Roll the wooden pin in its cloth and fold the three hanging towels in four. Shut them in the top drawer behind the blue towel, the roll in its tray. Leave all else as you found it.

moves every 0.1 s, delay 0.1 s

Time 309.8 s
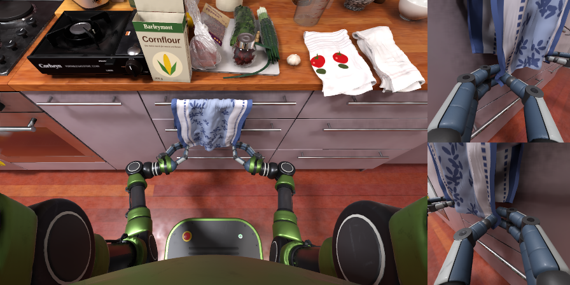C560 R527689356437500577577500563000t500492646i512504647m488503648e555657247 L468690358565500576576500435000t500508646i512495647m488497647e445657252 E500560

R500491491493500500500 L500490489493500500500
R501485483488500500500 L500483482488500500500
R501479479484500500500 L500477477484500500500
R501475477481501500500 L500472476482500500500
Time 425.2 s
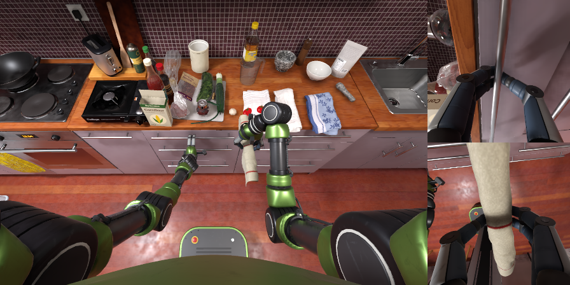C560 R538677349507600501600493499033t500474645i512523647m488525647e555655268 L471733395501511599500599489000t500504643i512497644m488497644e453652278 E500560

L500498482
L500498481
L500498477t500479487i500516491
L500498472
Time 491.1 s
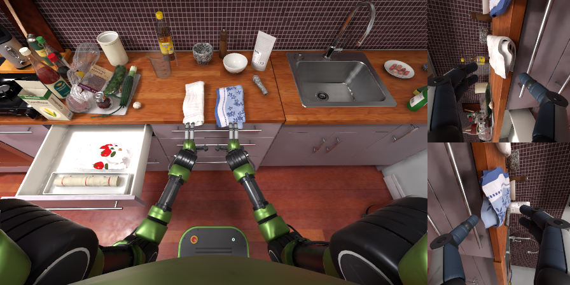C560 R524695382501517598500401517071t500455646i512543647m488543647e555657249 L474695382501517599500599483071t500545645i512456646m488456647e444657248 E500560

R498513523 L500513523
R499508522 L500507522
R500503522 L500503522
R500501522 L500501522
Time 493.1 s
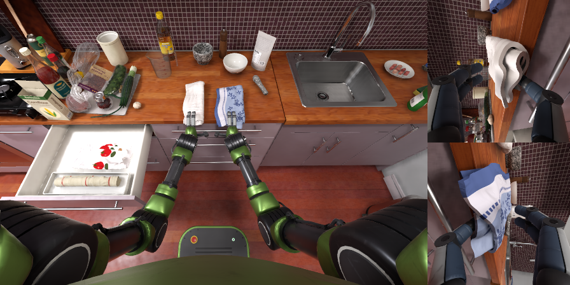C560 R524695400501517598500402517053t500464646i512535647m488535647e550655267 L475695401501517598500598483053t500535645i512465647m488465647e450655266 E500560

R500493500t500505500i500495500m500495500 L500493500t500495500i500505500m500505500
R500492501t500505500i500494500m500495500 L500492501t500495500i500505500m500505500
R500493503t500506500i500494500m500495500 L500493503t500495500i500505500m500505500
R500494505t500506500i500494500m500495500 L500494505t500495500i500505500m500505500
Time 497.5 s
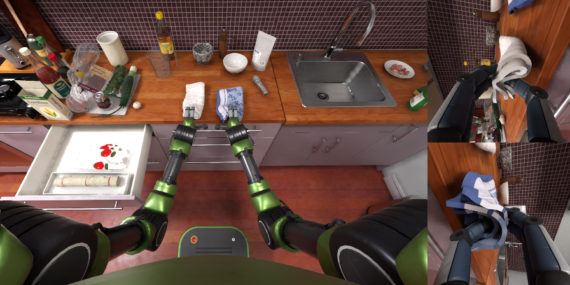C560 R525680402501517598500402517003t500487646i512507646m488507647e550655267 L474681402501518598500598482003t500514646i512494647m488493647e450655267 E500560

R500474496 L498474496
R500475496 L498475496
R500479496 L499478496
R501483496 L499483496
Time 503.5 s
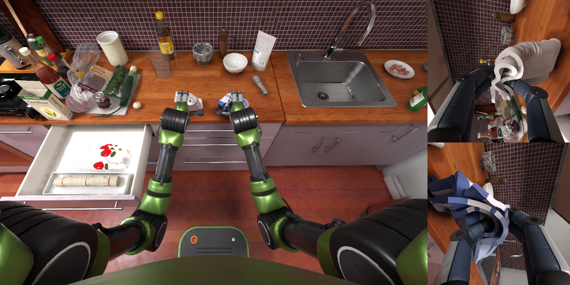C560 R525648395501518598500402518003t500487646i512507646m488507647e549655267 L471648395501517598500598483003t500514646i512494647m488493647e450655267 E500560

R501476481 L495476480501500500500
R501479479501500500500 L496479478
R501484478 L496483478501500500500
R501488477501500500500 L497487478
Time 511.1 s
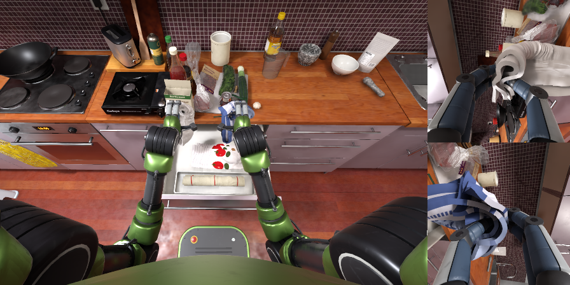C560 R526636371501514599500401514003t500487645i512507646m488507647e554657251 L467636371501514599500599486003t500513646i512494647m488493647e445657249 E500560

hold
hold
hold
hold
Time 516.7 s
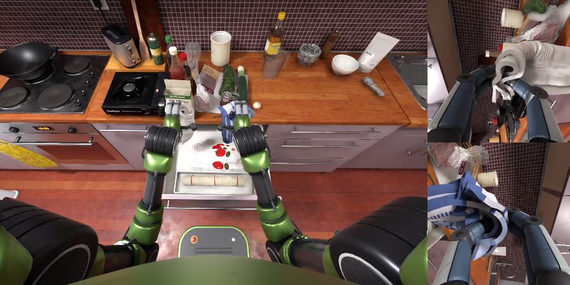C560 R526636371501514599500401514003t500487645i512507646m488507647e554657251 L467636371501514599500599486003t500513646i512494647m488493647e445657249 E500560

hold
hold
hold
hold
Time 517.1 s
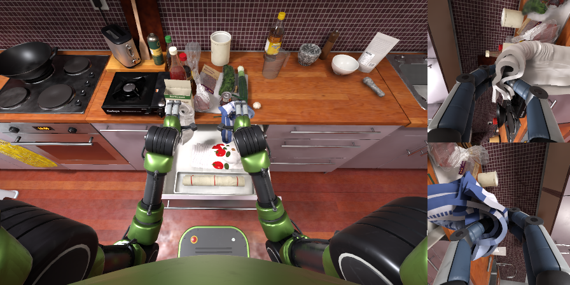C560 R526636371501514599500401514003t500487645i512507646m488507647e554657251 L467636371501514599500599486003t500513646i512494647m488493647e445657249 E500560

hold
R499500499 L499499499
R496503498499503500500 L494500498
R492507497499506500500 L487500498
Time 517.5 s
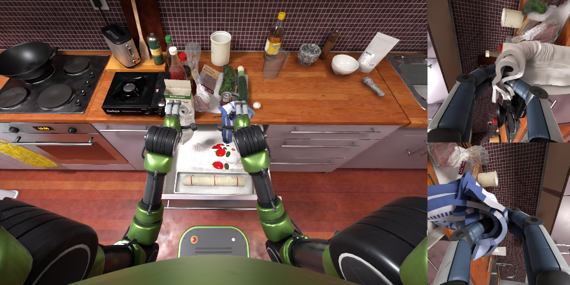C560 R526636371501514599500401514003t500487645i512507646m488507647e554657251 L466636371501514599500599486003t500513646i512494647m488493647e445657249 E500560

R486513495498511500500 L477501498500501500500
R481518494497514500500 L470501497
R477520493497516501500 L465502497501501500500
R475521493497517501500 L463502497501501500500
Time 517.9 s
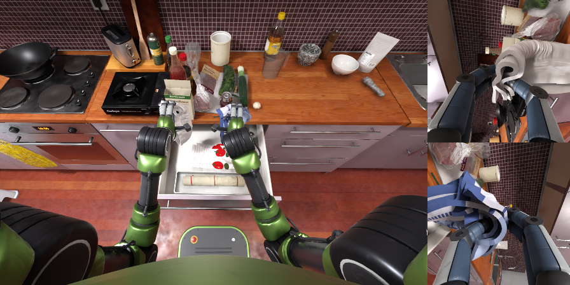C560 R522640370511516598502401516003t500487645i512507646m488507647e553657253 L460636371501515599500599485003t500513646i512494647m488493647e444657247 E500560

R474522494496517501500 L462502497
R473522494495517502500 L462501497
R472523495494516502500 L461502496
R471523495493516503500 L461502496
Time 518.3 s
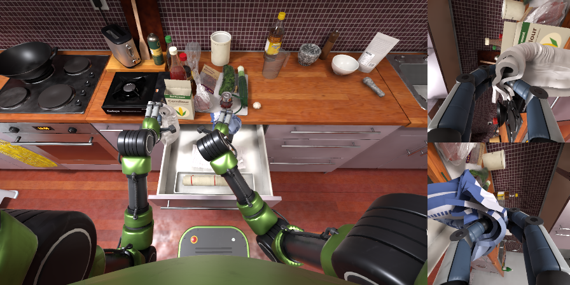C560 R514648368530520593506402519003t500487645i512507646m488507647e547656259 L448637371503514599500599486003t500513645i512494647m488493647e445657244 E500560

R470523496493516503500 L461502496
R470521496493516504500 L463502496
R474516497492515505500i500479489 L470501497
R478512498492514506500 L477501497
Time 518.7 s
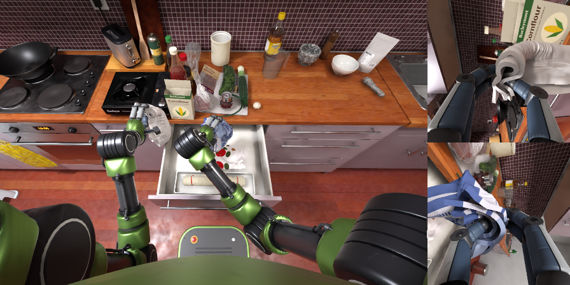C560 R504656367546528584514404524003t500487645i512507646m488507647e538653267 L434638370503514599500599486003t500513645i512494647m488493647e446657244 E500560

R482508498491514507500 L484500498
R484507498492514508500 L487500498
R485506499492514509500 L487500498
R485506499492514509500 L487500498
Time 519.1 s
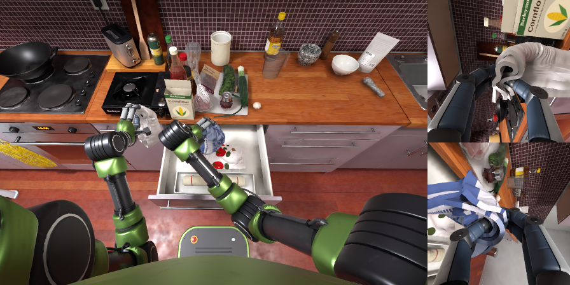C560 R497660366557539572525408530003t500487645i512506645m488507647e529649274 L427639370502514599500599486003t500513645i512494647m488493647e447657245 E500560

R484506500491514509500 L487500498
R484506499491514508500 L488500498
R484505500492514508500 L487500498
R485505500492514508500 L488500498
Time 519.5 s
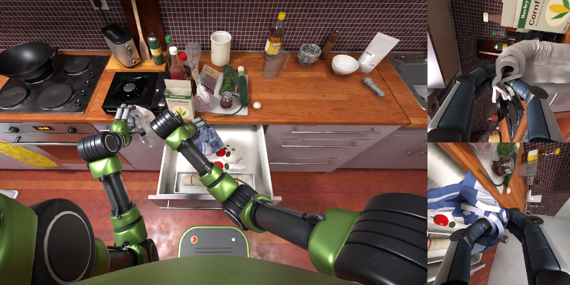C560 R492663366563551558539414533002t500487645i512506645m488507647e522644282 L423639369502514599500599486003t500513645i512494647m488493647e447657246 E500560

R485505500492514509500 L488500498
R485504500492513509500 L488500498
R487503500493512511500m500477487 L490500498
R489502499494511513500 L494499498
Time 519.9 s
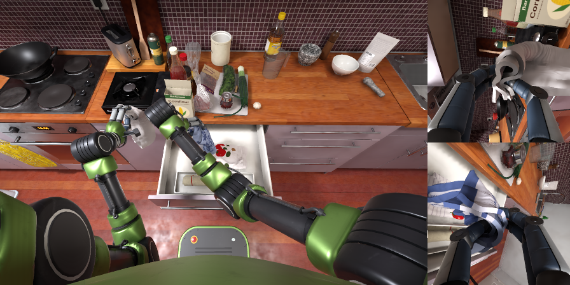C560 R486665366566562543552421533002t500487646i512506645m488507647e517639288 L418640369502514599500599486003t500513645i512494647m488493647e447657247 E500560

R490502499494511514500 L496499498
R491501500495511514500 L497499498
R491501500495511514500 L497499498
R491500500495510514500 L496500499
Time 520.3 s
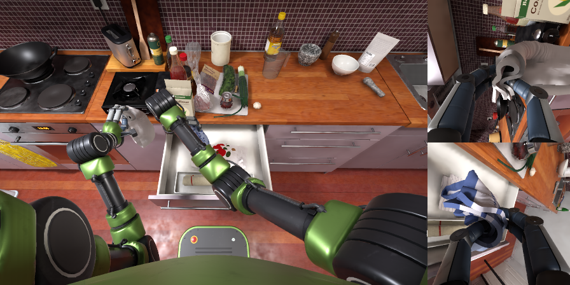C560 R482666366561574530567432530002t500487646i512506645m488507647e516636293 L416640369502514599500599486003t500513645i512494647m488493647e447657247 E500560

R491500500495510514500 L496500499
R491501500494510514500 L496500498
R491501500494510515500 L497499498
R492500500495511515500 L497499498
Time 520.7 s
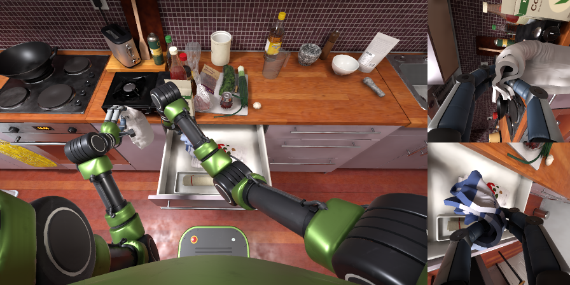C560 R479667366551584518580446525002t500487646i512506645m488507647e517634296 L414640369502514599500599486003t500513645i512494647m488493647e447657248 E500560

R492500500496510515500 L497499498
R493500500496510515500
R495500499497509515500 L498499499
R497499499497508516500 L499499499
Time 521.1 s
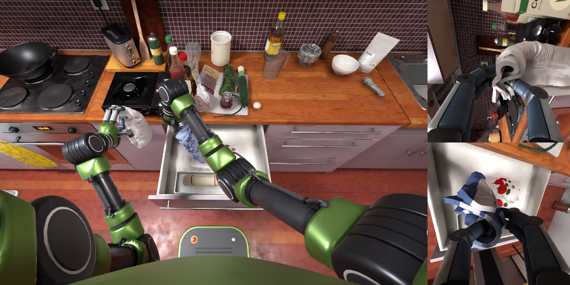C560 R475668366536593507592464517002t500487646i512505644m488506646e520635298 L413640368502514599500599486003t500513645i512494647m488493647e446657248 E500560

R499499499498507517500
R499499499499507517500 L500499499
R499499499499508517500i500481491 L500499499
R498500499498508517500
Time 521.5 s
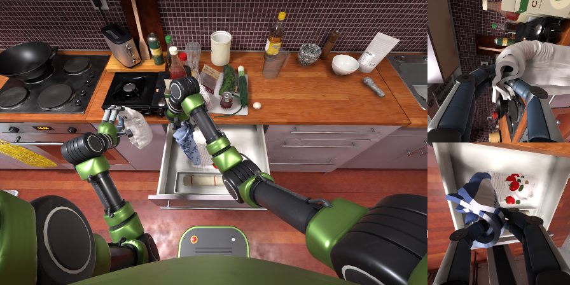C560 R474668366520598503597480510002t500487646i512505644m488506646e524637297 L412640369502514599500599486003t500513645i512494647m488493647e446657249 E500560

R498500499498508517500 L500499498
R498500499499507517500 L500499499
R500499499499506514500 L500499499
R500499499499505511500 L500499499
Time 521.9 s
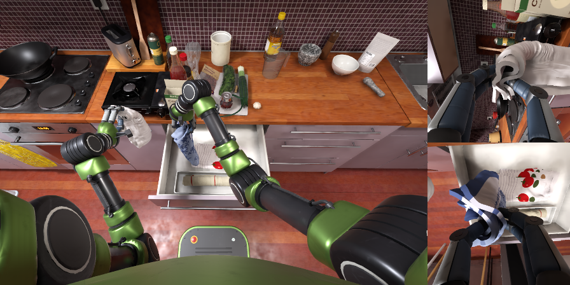C560 R472668366501600501600499501002t500486646i512505644m488506646e530640295 L412640368502514599500599486003t500513645i512494647m488493647e446657249 E500560

hold
R500499499500501504500
hold
R501499499
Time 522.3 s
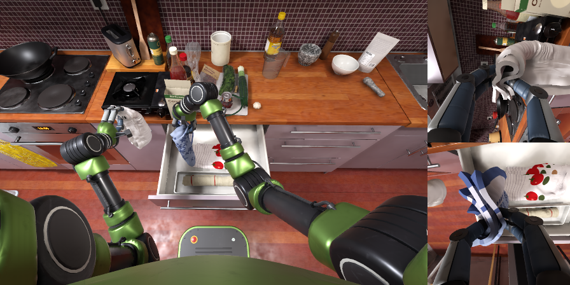C560 R471668366492600500600508497002t500486646i512505644m488506646e532642293 L411640369502514599500599486003t500513645i512494647m488493647e446657249 E500560

hold
hold
hold
hold
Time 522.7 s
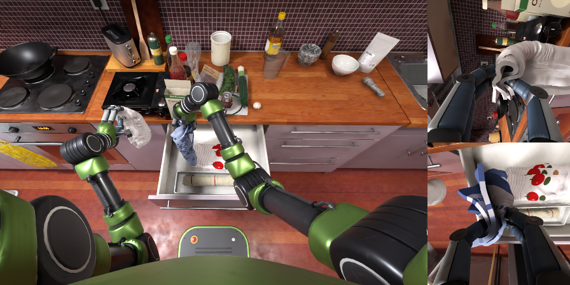C560 R471668366491600500600509498002t500486646i512505644m488506646e532642293 L411640369502514599500599486003t500513645i512494647m488493647e446657249 E500560

L502498498
hold
hold
hold
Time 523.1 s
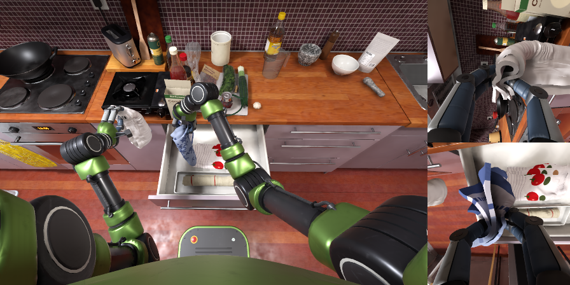C560 R471668366491600500600509498002t500486646i512505644m488506646e532642293 L412640368502514599500599486003t500513645i512494647m488493647e446657249 E500560

hold
hold
hold
hold
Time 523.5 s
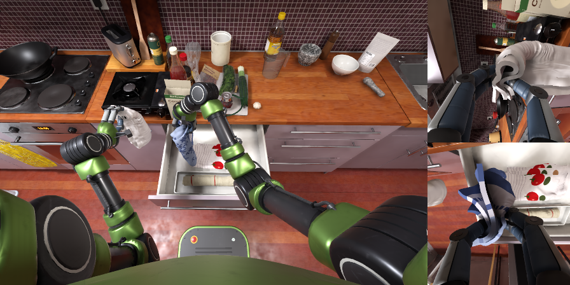C560 R471668366491600500600509498002t500486646i512505644m488506646e532642293 L412640368502514599500599486003t500513645i512494647m488493647e446657249 E500560

hold
hold
hold
hold
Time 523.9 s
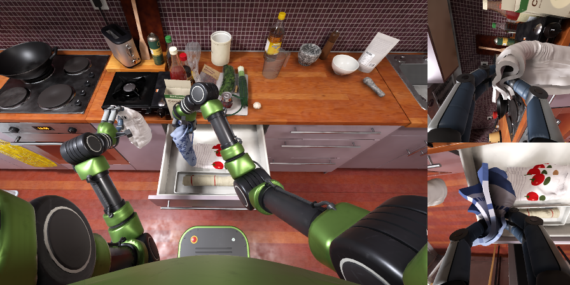C560 R471668366491600500600509498002t500486646i512505644m488506646e532642293 L412640368502514599500599486003t500513645i512494647m488493647e446657249 E500560

hold
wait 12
R501503499500500498500
R502507498500500496500
R502512498500500493500
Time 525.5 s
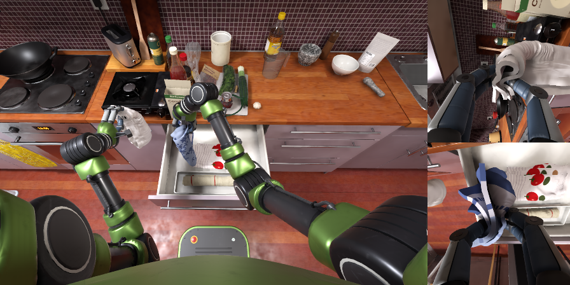C560 R471669366492600500600508498002t500486646i512505644m488506646e532642293 L412640368502514599500599486003t500513645i512494647m488493647e446657249 E500560

R503515498500501491500
R507518499500501492500
R512518499
R519517499500500499500
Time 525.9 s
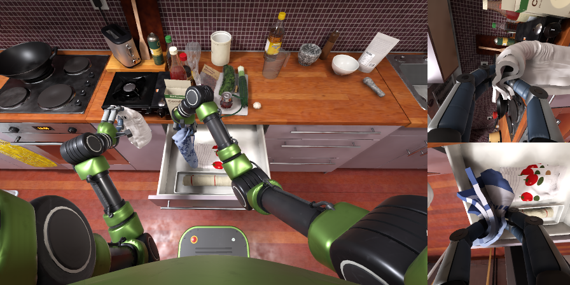C560 R473674366501600500600499497002t500486646i512505645m488506646e531642293 L412640368502514599500599486003t500513645i512494647m488493647e446657249 E500560

R524516498500500503500
R526514499500500505500
R527514498500500506500
R526514499501500506500
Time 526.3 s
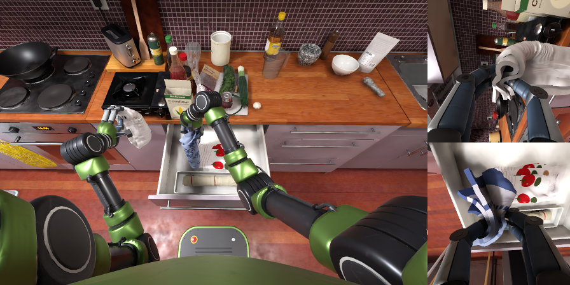C560 R480680366499600500600501497002t500486646i512505645m488506646e535644290 L412640368502514599500599486003t500513645i512494647m488493647e446657249 E500560

R526515498500500506500
R526516499500500506500
R527517499500500506500
R527518498500500507500
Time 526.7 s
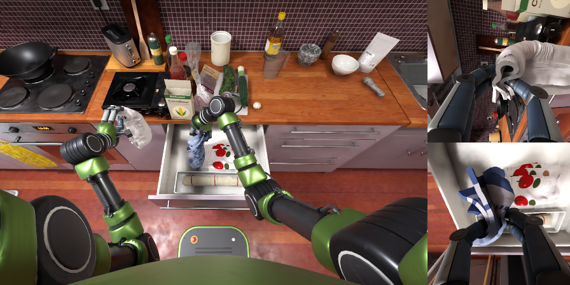C560 R488686366492600500600508497002t500486646i512505645m488506646e541648286 L412640368502514599500599486003t500513645i512494647m488493647e446657249 E500560

R527519498500500507500
R527520498500500507500
R526520499500501506500
R526521499500501506500
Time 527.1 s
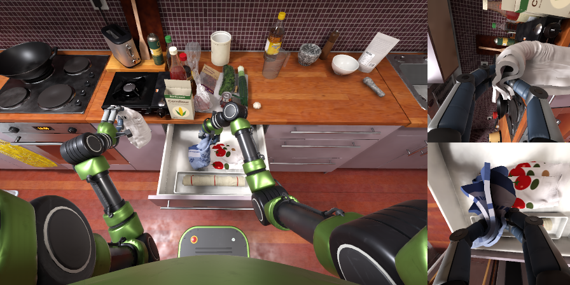C560 R497692365484599500599516497002t500486646i512505645m488506646e546650282 L412640368502514599500599486003t500513645i512494647m488493647e446657249 E500560

R525520499501500506500
R521517499501500506500
R517513498
R510508498500500503500
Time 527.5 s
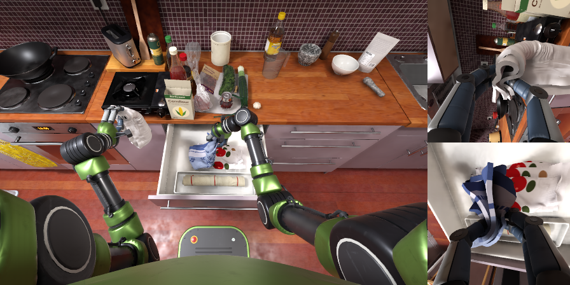C560 R505699365478597501597522497002t500486646i512505645m488505646e550651279 L412640368502514599500599486003t500513645i512494647m488493647e446657249 E500560

R505503499
hold
hold
hold
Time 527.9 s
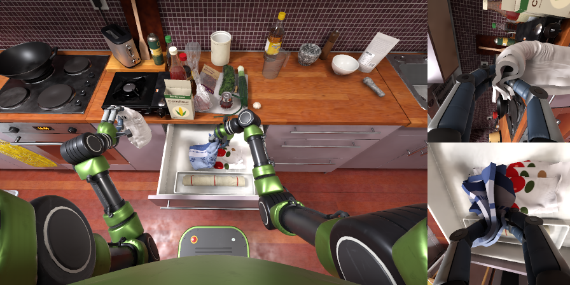C560 R506700365476597501597524497002t500486646i512505645m488505646e551652279 L412640368502514599500599486003t500513645i512494647m488493647e446657249 E500560

hold
hold
hold
hold
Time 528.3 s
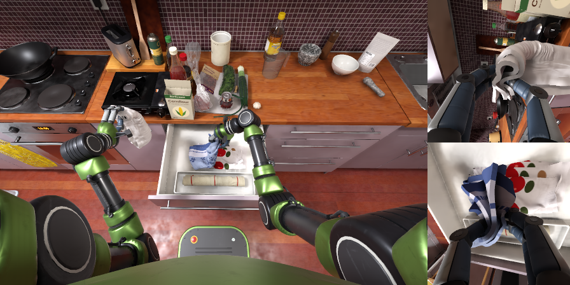C560 R506700365476597501597524497002t500486646i512505645m488505646e551652279 L411640368502514599500599486003t500513645i512494647m488493647e446657249 E500560

hold
R504502499500500501500
R508506499500500503500
R513511499500500505500
R517515499500500506500
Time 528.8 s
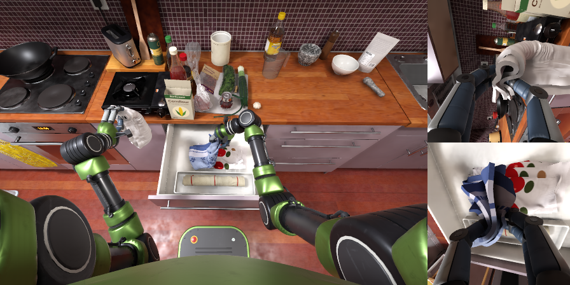C560 R507701365475597501597525497002t500486646i512505645m488505646e551652279 L412640368502514599500599486003t500513645i512494647m488493647e446657249 E500560

R519517499500500507500
R520518499500500507500
R520518499500500507500
R520518499500500507500
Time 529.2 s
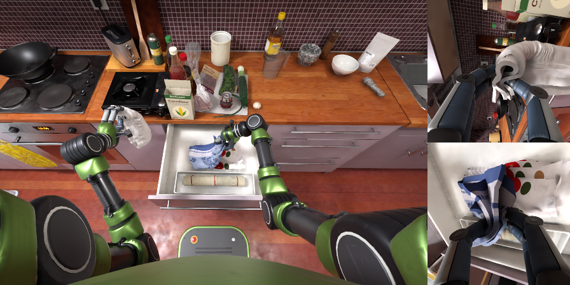C560 R513707365468595501595532497002t500486646i512505645m488505646e554652278 L411640368502514599500599486003t500513645i512494647m488493647e446657249 E500560

R520518499500500507500
R520517500500500506500
R519516500501500506500
R518515500501500506500m500479489
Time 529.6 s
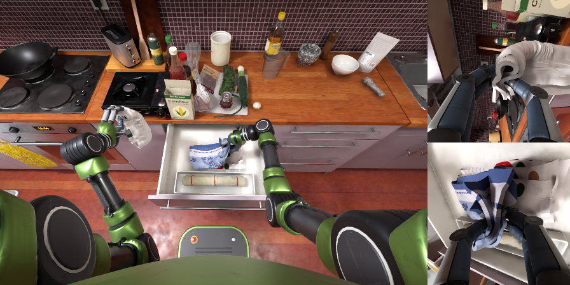C560 R519713365461592501592539497002t500486646i512505645m488505646e556652279 L411640368502514599500599486003t500513645i512494647m488493647e446657249 E500560

R517514499500500505500
R516514499500500505500
R516514499500500505500
R516514499500500505500
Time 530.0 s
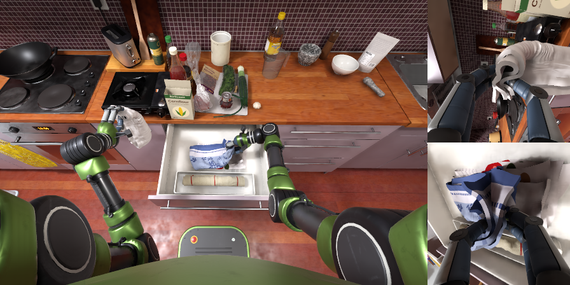C560 R525718365455589501589545498002t500486646i512505645m488505646e559651282 L411640368502514599500599486003t500513645i512494647m488493647e446657249 E500560

R517513499500500505500
R517513499500500505500
R514512499500500505500
R512511499500500504500
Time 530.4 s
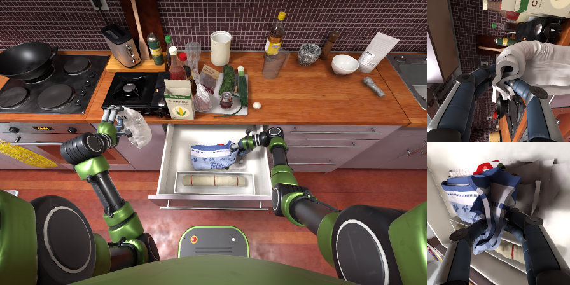C560 R531724365449586501586551498002t500486646i512505645m488505646e562648287 L411640368502514599500599486003t500513645i512494647m488493647e446657249 E500560

R509509499500500503500
R506506499500500503500
R504503499
hold
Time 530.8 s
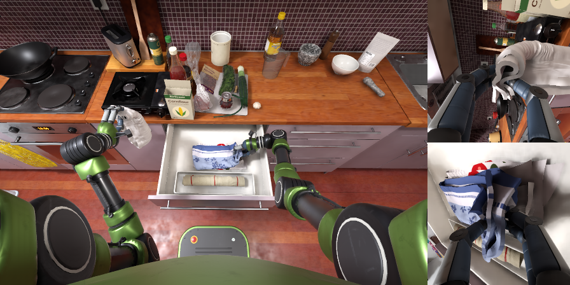C560 R534727365446584501584554498002t500486646i512505645m488505646e564647290 L411640368502514599500599486003t500513645i512494647m488493647e446657249 E500560

hold
hold
hold
hold
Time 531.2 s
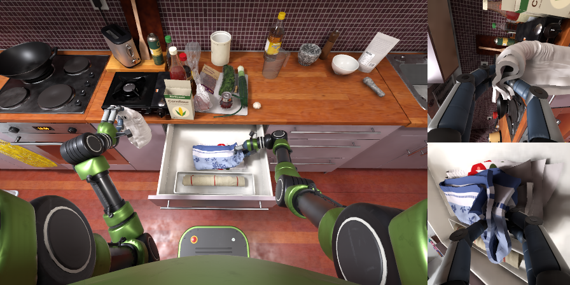C560 R534727365446584501584554498002t500486646i512505645m488505646e564646291 L411640368502514599500599486003t500513645i512494647m488493647e446657249 E500560

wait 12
R500500499501500500500
Rt500525486i500486493m500485492
R501501499t500509495i500501499m500500498
R502500499t500495499i500513502m500513501
R505500499t500492500i500515502m500515501
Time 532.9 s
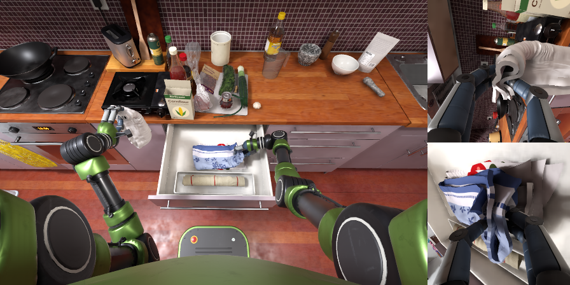C560 R534727365446584501584554498004t500485646i512507645m488507646e564647290 L411640368502514599500599486003t500513645i512494647m488493647e446657249 E500560

R507499499t500491501i500514502m500513501
R510499499500501499500t500494500i500508500m500508500
R513498499500500498500t500499500i500502500m500502500
R514497498500500496500i500499500m500499500
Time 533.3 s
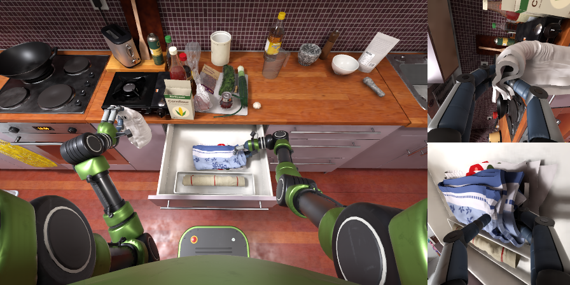C560 R536728365446584502584554498029t500477646i512523647m488522647e565646291 L411640368502514599500599486003t500513645i512494647m488493647e446657249 E500560

R515494498500500493500i500498500
R514491498500500491500
R513487499500500489500m500499500
R510481499500500487500
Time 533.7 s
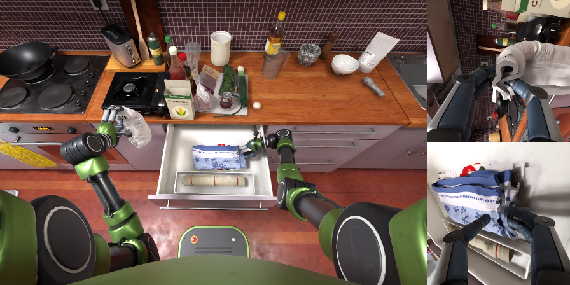C560 R541726365452588501588548498027t500477646i512522647m488522647e565648288 L411640368502514599500599486003t500513645i512494647m488493647e446657249 E500560

R508474499500500486500
R504466499500500486500
R502462499500500486500
R500471499500500490500
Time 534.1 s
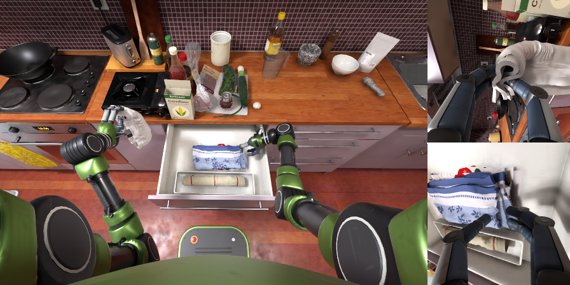C560 R544719365466594501594534498027t500478646i512521647m488521647e563651282 L411640368502514599500599486003t500513645i512494647m488493647e446657249 E500560

R500484499
hold
hold
hold
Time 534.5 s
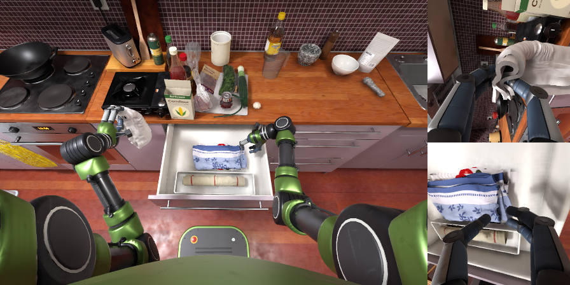C560 R545712365474597501597526497027t500478646i512521647m488521647e561652279 L411640369502514599500599486003t500513645i512494647m488493647e446657249 E500560

R500499499
hold
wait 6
R502497497500499497500t500499500i500501500m500502500 L504500498
R503495495500497494500t500497500i500503500m500503500 L507500498
